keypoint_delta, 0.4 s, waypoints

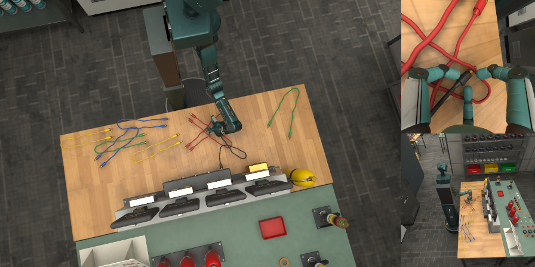R 91 1468 285, -29 81 52, 56 -30 78, 35, tips 0 -25 136, 22 13 136, -22 13 136. Base. Camera 1482, 0 99 14, 100 0 0

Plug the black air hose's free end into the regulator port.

R497507505497499499502495505t500499501i500501500m500501501 B500500500
